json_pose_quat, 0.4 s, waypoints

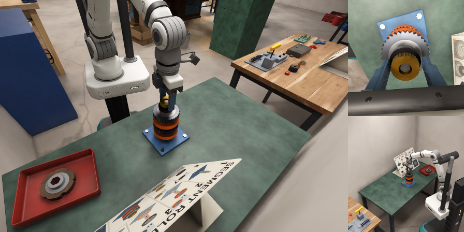R 554 161 196, 0 0 -100, 99 11 0, 54. Camera 955 -1 569, -63 30 -71, 38 92 5
{"arm": {"position": [0.554, 0.161, 0.196], "rotation": [0.002, 0.668, 0.744, 0.000], "gripper": 0.054}}

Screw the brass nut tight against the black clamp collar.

{"arm": {"rotation": [0.003, 0.269, 0.963, 0.001]}}
